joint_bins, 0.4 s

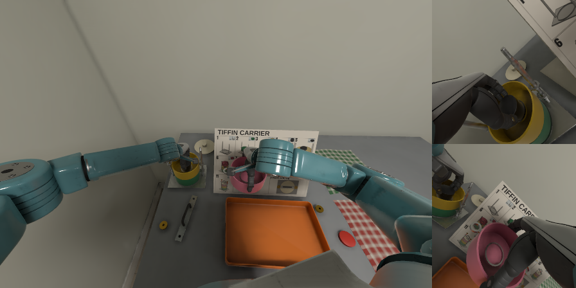R joints 45 44 -52 141 25 -114 81, 391 -204 210, 0 0 -100, 95 -31 0, 96, tips 16 -22 117, 22 113 120, 4 111 124. L joints 82 13 -102 79 41 -55 71, 570 5 115, 3 0 -100, -97 26 -3, 45, tips 15 -16 124, 21 -77 126, 4 -77 125. Torso joints 351. Base. Head -15 44. Camera 133 -21 630, 69 -19 -70, -26 -97 0

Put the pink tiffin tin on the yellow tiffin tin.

128 128 128 128 128 128 128 255 128 128 128 128 128 128 128 128 128 127 128 128 127 127 129 128 81 128 128 128 128 128 128 128 128 128 128 128 128 128 128 128
